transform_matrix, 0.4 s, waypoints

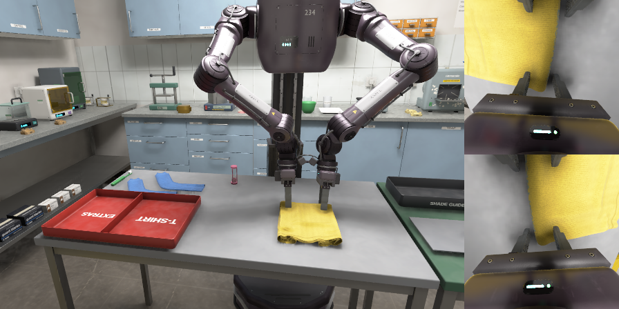R 330 -42 21, 27 2 -96, 95 -14 26, 47. L 348 73 22, 25 -9 -96, -96 13 -26, 47. Base. Camera 1246 -194 509, -95 -4 -32, -4 100 -2
right matrix: 0.132 0.955 0.266 0.330 0.990 -0.141 0.018 -0.042 0.055 0.261 -0.964 0.021; gripper: 0.047
left matrix: -0.150 -0.956 0.251 0.348 -0.987 0.132 -0.087 0.073 0.050 -0.261 -0.964 0.022; gripper: 0.047
base: 0.000 0.000 0.000

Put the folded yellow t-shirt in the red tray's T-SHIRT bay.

right matrix: 0.132 0.955 0.266 0.330 0.990 -0.142 0.018 -0.042 0.055 0.261 -0.964 0.021; gripper: 0.042
left matrix: -0.150 -0.956 0.251 0.348 -0.987 0.132 -0.088 0.074 0.051 -0.261 -0.964 0.022; gripper: 0.042
